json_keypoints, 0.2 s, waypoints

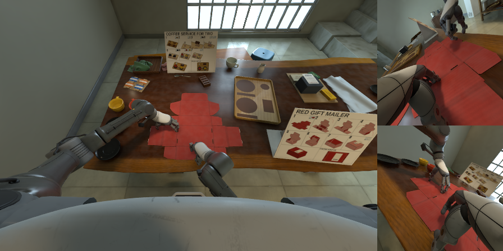R 386 -28 39, 5 23 -97, 91 39 14, 26, tips 15 21 122, 17 80 123, 7 47 80, -11 44 71. L 568 138 15, 1 -1 -100, 0 100 -1, 104, tips 9 10 132, 25 -111 135, 6 -116 135, -11 -113 131. Base. Head 0 57. Camera 121 -1 757, 54 0 -84, 0 -100 0
{"right": {"points": [379.9, -55.2, 155.3, 364.5, -36.8, 35.5, 406.5, -18.6, 41.8], "thumb": [14.9, 21.0, 121.9], "index": [16.7, 80.2, 123.3], "middle": [6.9, 46.7, 79.7], "ring": [-10.7, 43.9, 71.1]}, "left": {"points": [567.7, 139.2, 134.9, 568.1, 199.9, 14.2, 568.5, 76.2, 15.5], "thumb": [8.8, 9.9, 132.3], "index": [25.1, -110.6, 135.2], "middle": [5.7, -115.9, 134.6], "ring": [-11.4, -113.3, 131.3]}, "base": [0.0, 0.0, 0.000], "head": [0.000, 0.998]}

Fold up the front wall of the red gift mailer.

{"right": {"points": [380.6, -54.8, 155.0, 365.0, -36.5, 35.2, 407.2, -18.2, 41.4], "thumb": [14.9, 21.1, 121.8], "index": [16.1, 79.9, 123.4], "middle": [6.1, 46.7, 79.9], "ring": [-10.7, 44.1, 71.2]}, "left": {"points": [566.5, 141.6, 132.9, 565.8, 196.4, 13.2, 566.3, 88.0, 12.7], "thumb": [9.4, 5.1, 133.1], "index": [23.1, -105.6, 136.2], "middle": [8.7, -92.2, 136.4]}, "head": [0.002, 0.997]}
